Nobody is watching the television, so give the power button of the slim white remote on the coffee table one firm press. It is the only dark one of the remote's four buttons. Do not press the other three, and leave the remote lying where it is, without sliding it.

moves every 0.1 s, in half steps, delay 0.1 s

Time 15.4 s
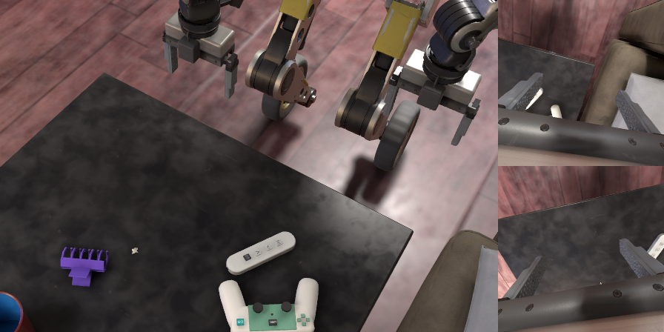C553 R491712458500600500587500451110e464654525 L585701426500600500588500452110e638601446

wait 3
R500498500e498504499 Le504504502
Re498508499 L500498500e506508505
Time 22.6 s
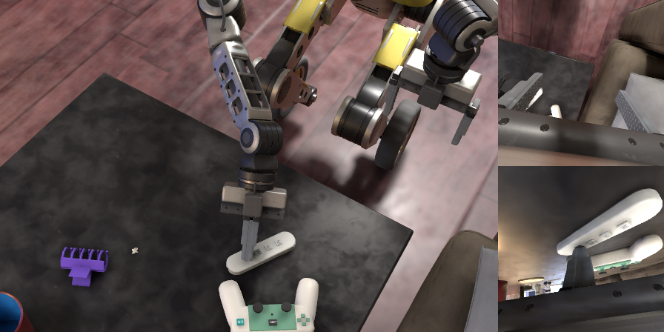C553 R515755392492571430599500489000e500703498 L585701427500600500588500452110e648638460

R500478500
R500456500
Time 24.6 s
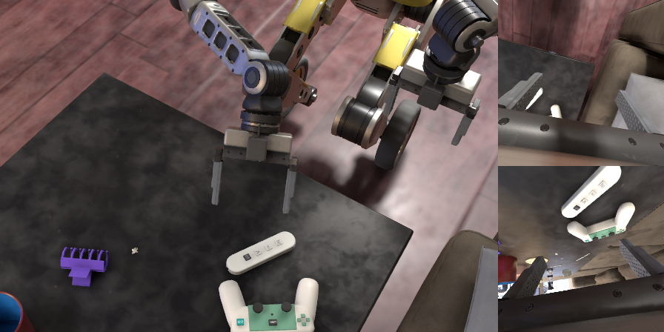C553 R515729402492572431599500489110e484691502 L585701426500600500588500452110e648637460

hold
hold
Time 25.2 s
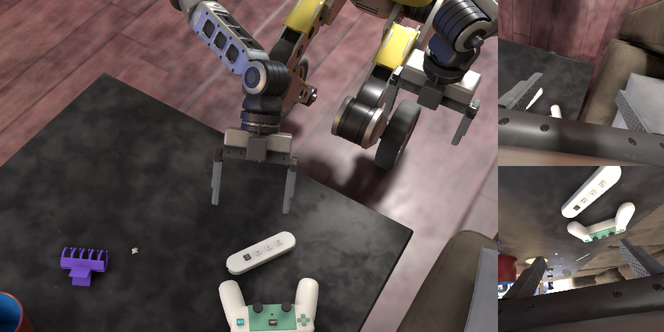C553 R515729402492572431599500489110e484691502 L585701426500600500588500452110e648637460

hold
hold
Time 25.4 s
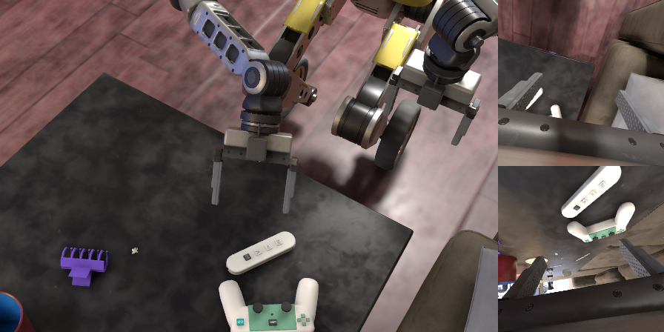C553 R515729402492572431599500489110e484691502 L585701426500600500588500452110e648637460

done
